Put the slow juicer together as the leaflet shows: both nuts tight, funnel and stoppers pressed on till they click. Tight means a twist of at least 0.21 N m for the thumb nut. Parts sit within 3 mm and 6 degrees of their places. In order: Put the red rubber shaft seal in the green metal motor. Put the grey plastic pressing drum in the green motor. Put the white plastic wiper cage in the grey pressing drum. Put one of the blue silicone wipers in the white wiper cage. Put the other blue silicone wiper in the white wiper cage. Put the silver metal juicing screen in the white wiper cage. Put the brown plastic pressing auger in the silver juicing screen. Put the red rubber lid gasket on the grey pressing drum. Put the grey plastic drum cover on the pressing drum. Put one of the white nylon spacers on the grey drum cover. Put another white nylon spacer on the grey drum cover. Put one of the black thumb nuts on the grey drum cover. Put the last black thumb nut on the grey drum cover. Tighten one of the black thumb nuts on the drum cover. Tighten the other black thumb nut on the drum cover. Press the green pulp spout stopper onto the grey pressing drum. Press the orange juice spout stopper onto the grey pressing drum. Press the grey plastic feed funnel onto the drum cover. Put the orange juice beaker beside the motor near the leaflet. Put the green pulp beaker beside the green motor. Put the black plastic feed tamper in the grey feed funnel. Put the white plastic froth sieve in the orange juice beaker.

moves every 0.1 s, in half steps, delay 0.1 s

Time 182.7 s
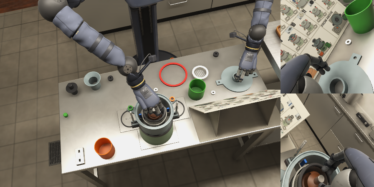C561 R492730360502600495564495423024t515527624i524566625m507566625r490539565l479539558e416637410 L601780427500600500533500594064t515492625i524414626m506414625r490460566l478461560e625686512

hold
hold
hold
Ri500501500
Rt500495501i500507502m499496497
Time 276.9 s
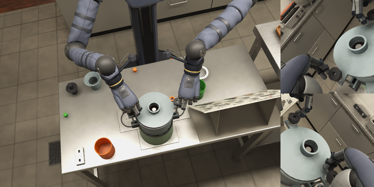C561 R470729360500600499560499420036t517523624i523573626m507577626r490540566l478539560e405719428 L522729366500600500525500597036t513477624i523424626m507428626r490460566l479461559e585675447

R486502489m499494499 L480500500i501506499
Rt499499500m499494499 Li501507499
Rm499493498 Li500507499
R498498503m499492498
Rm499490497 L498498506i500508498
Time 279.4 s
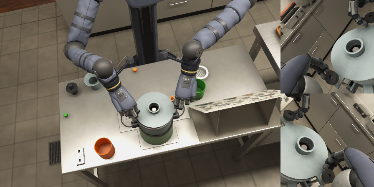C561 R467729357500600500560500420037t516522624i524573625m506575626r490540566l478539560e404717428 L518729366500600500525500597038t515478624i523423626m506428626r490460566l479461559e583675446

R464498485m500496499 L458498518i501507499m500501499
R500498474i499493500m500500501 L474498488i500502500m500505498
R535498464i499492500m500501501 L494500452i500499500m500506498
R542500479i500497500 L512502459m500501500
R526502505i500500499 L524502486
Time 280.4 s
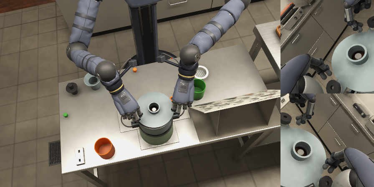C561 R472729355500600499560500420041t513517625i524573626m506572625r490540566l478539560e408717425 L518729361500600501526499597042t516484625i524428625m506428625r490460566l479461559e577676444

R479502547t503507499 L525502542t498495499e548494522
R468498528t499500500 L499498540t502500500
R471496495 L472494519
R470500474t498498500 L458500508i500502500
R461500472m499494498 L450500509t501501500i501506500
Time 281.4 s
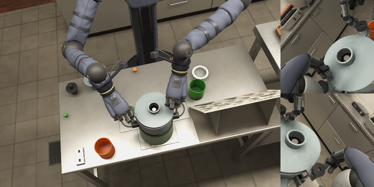C561 R464729352500600500560500420035t515521624i524572626m506571625r490540566l478539560e403716427 L510729365500600500526500597036t515479624i524429625m506427625r490460566l479461559e578676444

R526502505i500501500 L524502486i500499500m499500500
R520498520t501502500 L531500499m500499501
R526500522t503503500 L535502497t495497500
R533500513t504504500 L538502487t493496499
R533502510t505505500 L537502485t492494499
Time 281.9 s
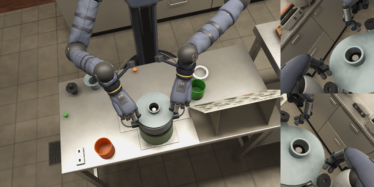C561 R470729354500600499560500420039t512518625i523572625m506572625r490540566l478539560e408717425 L515729362500600501526499597041t520484625i524428625m507428625r490460566l479461559e577676443

R509502530t505507500 L534502511t493491499e533492516
R480502548t503507499 L526502541
R468498528t500501500 L499498540t502500500
R472498496t498498500 L475498519
R482500484m500496499 L475500503
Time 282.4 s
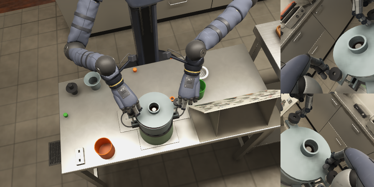C561 R470729360500600499560499420036t517523624i523572625m507577627r490540566l478539560e404718428 L522729366500600500525500597036t513477624i523424626m507428625r490460566l479461559e585676447

R486500489 L479500501
Rm499494498 Li501506500
Rm499494498 Li501507500
Rm499492498 Li500507499
R499500502m499490497 L499498504i500509499
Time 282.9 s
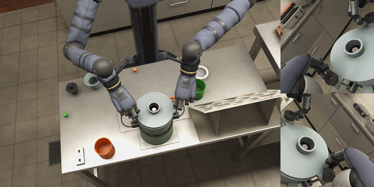C561 R468729358500600500560500420039t515521625i524573625m506578626r490540566l478539560e404718428 L519729366500600500526500597038t515478624i524423626m507428625r490460566l479461559e583676446

R496500499m500489497 L496500505i499510498
R484498495m500489497 L483498509i499510498
R471498488m500489497 L468498515i499510498
R464498485m499489497 L461498521i499510498
R467498484i500496500m499491498 L461498518i499510498
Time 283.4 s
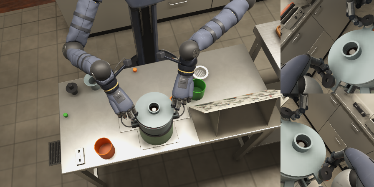C561 R465729356500600500560500420037t515521625i524577626m506570624r490540566l478539560e403717428 L515729367500600500526500597038t515478624i524427625m506424626r490460566l479461559e581676445

R497498475i499493499m500499500 L471500488m500506499
R531498466i499493499m500505502 L490500454i500497500m500507498
R539500482i500498500m500507502 L511500460i501494501m500502499
R526502505i500501500 L524502486i501493502
R520500520m500503501 L531500496i500496501m500499500
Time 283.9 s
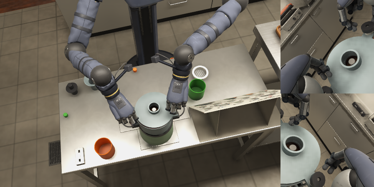C561 R467729350500600500560500420037t513519625i524571625m506570625r490540566l478539560e407715425 L512729362500600501526499596036t518481624i524430624m507429625r490460566l479461559e575676443

R524500521t504503500 L535502494e515492504
R533500513t505504500 L538502487t493497500e514494505
R533500510 L539502485t490496500
R512500530t504507499 L544502512t488493499
R484502546 L538502539t490489498
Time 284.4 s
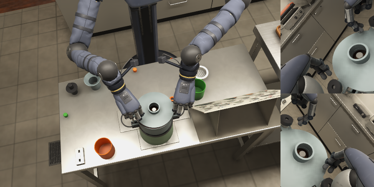C561 R473729356500600499560499420037t516520625i524572625m506572625r490540566l478539560e409717425 L519729361500600500526500597040t516483625i523428625m507428625r490460566l479461559e578676444

R469500527t500501500 L502500537t499497499
R469498494t499498500 L471496518t503501500
R466500476 L457498507
R459502471m499495499 L445500508
R458500480 L440498519i503504500
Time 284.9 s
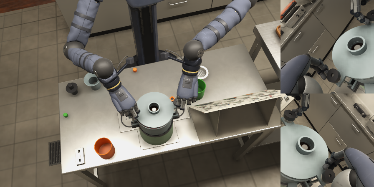C561 R467729357500600500560500420038t516522624i524572625m506576626r490540566l478539560e403717428 L519729366500600500524500597038t514478624i522423626m507428625r490460566l479461559e583676446

R462498483t499500500m500497499 L452498519i502507499
R498496476 L471498488i501503500
R537498465i499493499m500501500 L497498455i499500500m500504499e464496485
R543502480i500498500 L516502459i499499500m500501500e480492490
R529502505 L525502484
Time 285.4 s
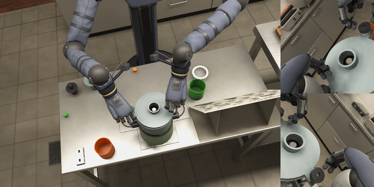C561 R467729350500600500560500420037t514520624i523571625m506572625r490540566l478539560e407715425 L511729362500600501526499596037t517480624i523429625m506428625r490460566l479461559e575676442

R522500520i500501500 L530498498t498499500i500499500
R526500522t504503500i500501500 L534498496
R532500515t506504500 L538500487t492497500
R531500512t506505500 L542502485t489496500
R511500529t505507500 L547502511t487495500m500499500
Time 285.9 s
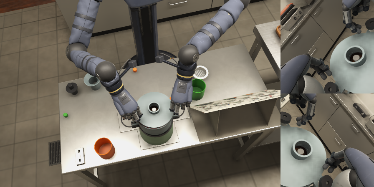C561 R472729355500600499560500420040t514517625i524572625m506572625r490540566l478539560e408717425 L515729361500600501526500596041t527483625i523428625m506428625r490460566l479461559e577676443

R487502543t502506500 L544502534t483491499
R473500512t499501500 L494500528t496496499
R471498472t498498500 L456498501t502500499
R477500467 L456500491t504502500
L476502494
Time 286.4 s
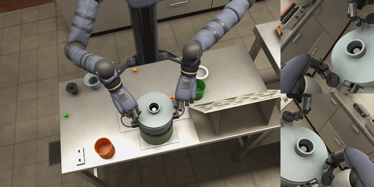C561 R468729356500600499560500420035t516522624i524572625m506573625r490540566l478539560e405717427 L517729365500600500526500597035t513477624i523427625m506427625r490460566l479461559e581676445

hold
L506498502
R506498502 L506498502
hold
R498502499500492500500 L498500499500492500500
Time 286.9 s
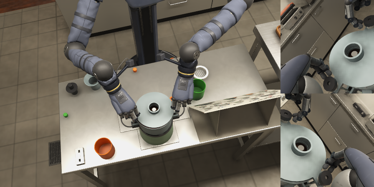C561 R468729355500600500560500420036t515521624i524572625m506573625r490540566l478539560e405717426 L516729364500600500526500597037t515479624i523427625m506427625r490460566l479461559e579676445

R498500499500476500500 L500500500500476500500
R500498500500460500500 L500500503500460500500e483492492
R500498503500444500500 L499500502500444500500
R499500502501444498500 L498498499500444500500
R498500499501454498500 L498500499500454500500
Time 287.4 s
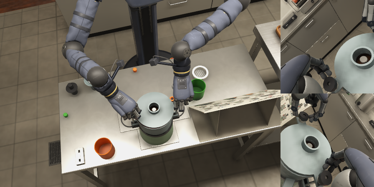C561 R468729355500600500583500445036t515521624i524572625m506573625r490540566l478539560e404714425 L516729364499600500492500600037t515479624i523427625m506427625r490460566l479461559e576675443

R501500498500470500500 L500500500500470500500
hold
hold
hold
hold
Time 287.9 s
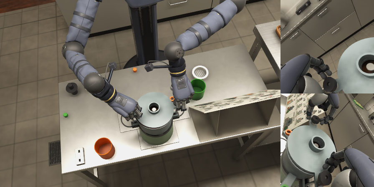C561 R468729355500600500592500461036t515521624i524572625m506573625r490540566l478539560e405712422 L516729364499600500474500597037t515479624i523427625m506427625r490460566l479461559e571676441

Rt500505500i500496500m500495500 Lt500495500i500505500m500504500
hold
Rt500505500i500496500m500495500 Lm500504500
Rt500501500i500496500m500495500 Lt500501500i500505500m500504500
Rt500499500i500496500m500495500 Lm500504500
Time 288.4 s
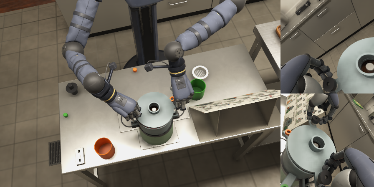C561 R468729355500600500592500460028t515525625i524568625m506568625r490540566l478539560e405712423 L516729364499600500474500597029t515475624i523432625m506431625r490460566l479461559e571676441

Ri500495500m500499500 Li500502500m500504500
Rt501515496i499495498m500494497r500500499l501500499 Lt501493499i500503499m500502499
Rt503530490i498490496m500489494r500500497l501500497 Lt502478494i499509497m499508497r500500498l500500498
Rt503531489i498489496m500487494 Lt504465487i498516494m499514493r500500497
Rt503527491m500489496r500500497 Lt504464485i497518493m499516492l500500497
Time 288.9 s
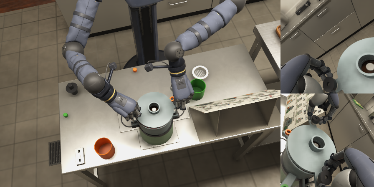C561 R468729355500600500592500460024t515527624i524566625m506565625r490540564l479539558e405712423 L516729364499600500474500597024t515474624i524435625m506434625r490460565l479461558e571676441

R502498501500506500500m499488496r500500497l501501497 L500498500498506499500t504465485i497519493m500517492r500500497
R502498501500518500500 L500498500500518497500m500516493r500500497l501499498e510490503
R500498500500526500500m499488495r500500497 L500498500501526498500l501499498
R500498500500530500500t504529489i498487496m500486494r500501497l500500498 L498498499500528500500r500500497l501499498
R500498500500530500500t505532487i498485495m500484493l500500498 L498498499499530502500
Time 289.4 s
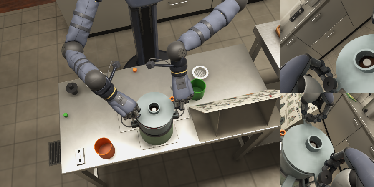C561 R468729355500600500585500448023t514527624i524566625m506566625r490540560l479540554e404713424 L516729364501600500488500599023t518473624i524435625m506436624r490460561l479460555e573675442

R500498500500528500500t506536484i498483494m500483492r500501498l500500498 L497498500500530500500t499465485m499515494r500499497l500500498
R500498500500528500500r500501498l500501498e504512508 L497498500500530500500
R500498500500530500500i497484495m499482492 L497498500500530500500t497465485m500514494r500499498l500500498
R500498500500522500500r500501499 L497498500499524502500
R500498500500510500500 L497498500499512502500
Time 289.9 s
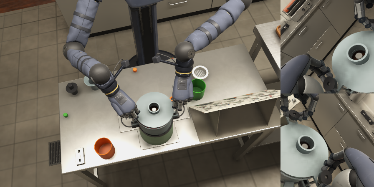C561 R468729355500600500568500427023t513528624i525565625m507566625r490541557l479541551e404716426 L516729364501600500514500599023t519473624i523435625m505437624r490459558l479460552e578675444

Lt496465485r499499499l500499499
Rt509536484r499501499l500501500
hold
Lt495465485r500499499
hold
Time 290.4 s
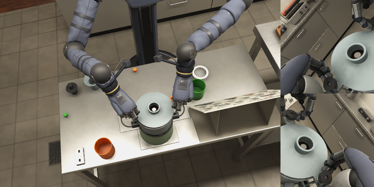C561 R468729355500600500567500426023t513528624i524565625m507566625r490542556l478542551e405716426 L516729364501600500517500599023t519473624i523435625m506437624r490458556l478459551e579676444

R500498500500508500500 L497498500500506500500
R500498500500520500500 L497498500500514500500
R500500500500526500500 L497498500500520500500t495465485
R500498500500528500500t509536484i497483494r500501500 L497498500500522500500
R500498500500530500500 L497498500500524500500
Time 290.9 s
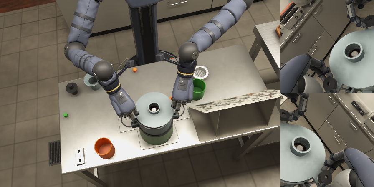C561 R468729355500600500556500417023t513528624i524565625m507566625r490542556l478542551e405717427 L516729364501600500527500596023t518473624i524435625m506436625r490457556l478459551e579676445

R500500500500530500500 L497498500500524500500
R500498500500522500500 L497498500500518500500t494465485
hold
R500498500500504500500
hold
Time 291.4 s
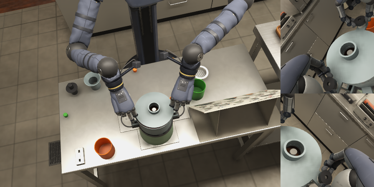C561 R468729355501600500540500408023t514528624i524565625m507566625r490543556l478542551e407718427 L516729364501600500539500592023t518473624i523435625m506436625r490457556l478459551e580677445

Lt493464485
Rt510536484
hold
R500498500500508500500 L499498502499506502500
R500498500500518500500 L499498502499516502500t492464485i498518494
R500498500500526500500 L500498500500522500500e503500502
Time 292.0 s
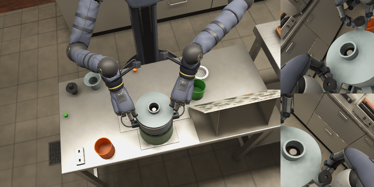C561 R468729355501600500538500407023t514528624i524565625m507565625r490543556l478542551e407719427 L516729364501600500541500591023t517474624i523435625m506436625r490457556l478459551e580677445

R500500500502530501500 L500498500500524500500
R500500500502530501500 L500498500500524500500
R500498500499530502500 L500498500500522500500
R500498500499524502500t511536484 L499498502500518500500
R500498500500512500500
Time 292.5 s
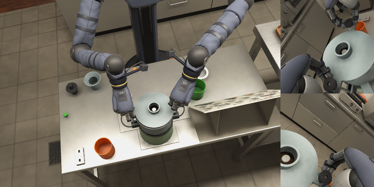C561 R468729355500600500514500401023t514528624i525565625m507566625r490543556l478542551e411720426 L516729364501600499557500582022t510472624i524435625m506437624r490457556l478459551e581678445

Lt509475490i497520492
L495498509t518480492i496521493m499515494
R499498502 Lt515490497
Lt514489496i496519493
Lt514487495i497521492m498516493
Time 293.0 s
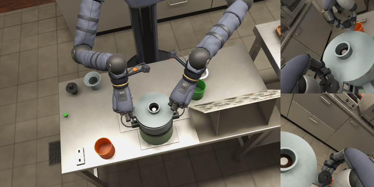C561 R468729355500600500509500400023t514527624i525564625m507565625r490543556l478542551e412720426 L516729362500600499561501580000t503447615i523439625m507442624r490457556l478459551e580678445

L499500514503506500500t514486494i497522492m498516492
Rt512537483 L499500514503514500500m499517492
L499500514503520500500t515484493i494523491m500518491
L499502514503522500500
L496502518503516500500t513484492
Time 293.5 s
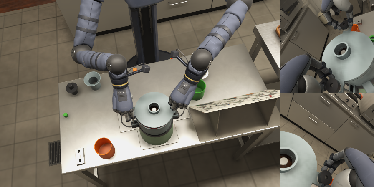C561 R468729355500600500509500400023t515527624i525564625m507564625r490543556l478542551e412720426 L516729362500600499567501574000t505446616i526440626m510443625r490457556l478459551e579679445

L501502518503508500500t513484492i494523490m495519490
L504504518
hold
Lt514484491i491519492m499522489
Li490517493
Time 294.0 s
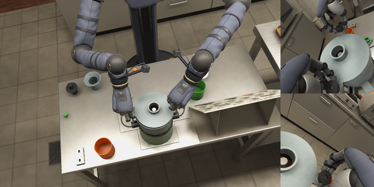C561 R468729355501600500509500400023t516527624i525565625m507564625r490543556l478542551e412720426 L515728362499600499573501569000t503445616i530446625m504442626r490457556l478459551e578680445

Li492519492
L508500499498498499500i499522490
L510500500500498500500t514484492
Li492517492m497523488
Lt512483491
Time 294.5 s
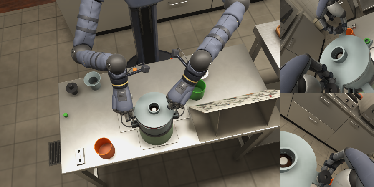C561 R468729355500600500509500400023t517527624i525565625m507564625r490543556l478542551e412720426 L513728362499600498573502569000t506445616i525449625m508442627r490457556l478459551e578680444

hold
Rt507527491i497488496m499489496 Lt512484491i494516492m498523487
Rt502508498i499496499m500497499 Lt510496498i496507496m499514492r500501502l500501501
Rt500499500i500501500m500501500 Lt507518505i499492500m500497497r500501504l500501503
Rt500498500i500502500m500502500 Lt504532506i500481500m500487499r500502508l500501505
Rt501497500i500503500m500503500 L512502504t504536507i500481500m500487499l501501505
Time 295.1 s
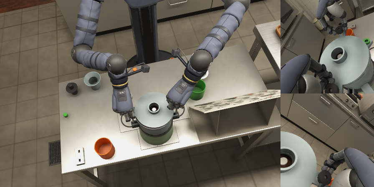C561 R468729355500600500509500400025t516525624i525566625m507566625r490543556l478542551e413720426 L513728362499600498573502569000t506445616i524447625m506441627r490458558l478459552e578680444

Rt501496500i500504500m500504500 Lt506540507i500485500r500500504l500501503
Rt500497500i500505500m500505500r500500503l500500503 Lt508532504i500495500r500500502l500500502
Rt499499500i499503500r500498506l501498505 L506514502t509530504m500500499r500500502l500500502
R503500500500496500500i499501500m500501500r500499504l500499503 L509516507504494498500t509530504
R503498502500476500500t499501500r500498505l501498505 L513520515505476496500t509529504
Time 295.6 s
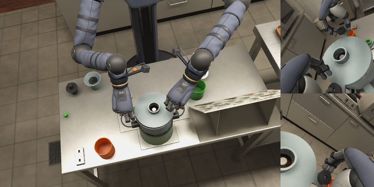C561 R467729355500600500508500400036t516521624i525572625m507572625r490542559l478541554e413720426 L514726362499600497573503569027t513470621i524428625m506428626r490460565l478460557e578679444

R502496504500454500500r500498504 L516524522507454498500t509529503l501500501
R502496504500434500500 L514526521506434499500t510531504e515516509
R502498504500420500500r500500502l500500502 L509528515504420498500e498526503
R501500498500414500500 L503508500500410500500t497495500
R498500496500412497500r500500501 L500500497500410500500t493482500
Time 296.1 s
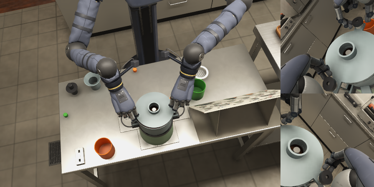C561 R468729356499600501553501415034t515522624i524572625m507571625r490540565l479539559e406717426 L516729365500600500534499594055t523498625i524428625m506429625r490460566l479460559e580681445

R496500499500426497500 L497500498498424499500t493481499l500501501
R497498500498444499500 L497498500498442499500
R502498501500468500500 L502500501498466499500
Lt499498500
L504502501501498498500
